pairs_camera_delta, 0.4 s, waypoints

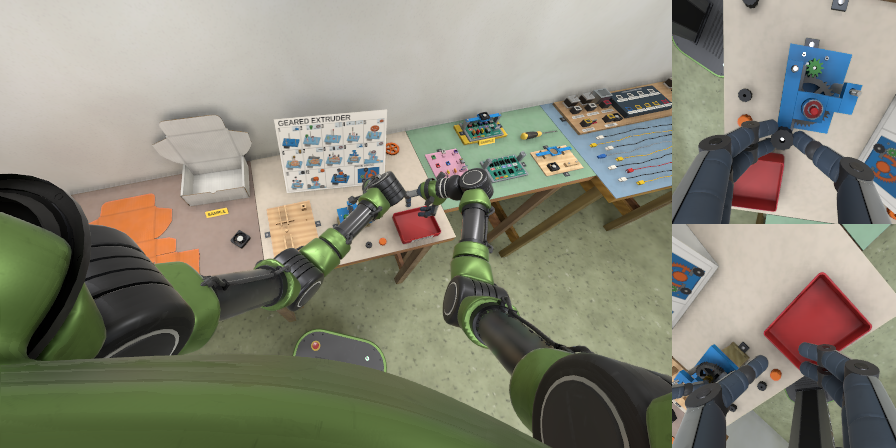R 275 -57 959, -19 35 92, 88 47 0, 33, tips 0 -26 146, 12 24 147, -12 24 147. L 119 -44 970, 1 48 88, -30 -84 46, 15, tips 0 17 145, 12 -15 145, -12 -16 146. Base. Head 13 63. Camera 964, 0 -45 -89

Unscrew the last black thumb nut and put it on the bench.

R: grip=-1 thumb thumb_x=+0 thumb_y=+0 thumb_z=+0 index index_x=+0 index_y=+0 index_z=+0 middle middle_x=+0 middle_y=+0 middle_z=+0 | L: position x=-1 y=+0 z=+0 rotation rx=+0.3 ry=-26.2 rz=-52.1 grip=-15 thumb thumb_x=+0 thumb_y=-9 thumb_z=-3 index index_x=+0 index_y=+6 index_z=-2 middle middle_x=+0 middle_y=+8 middle_z=-2 | base forward=+0 left=+0 turn_left=+0.0
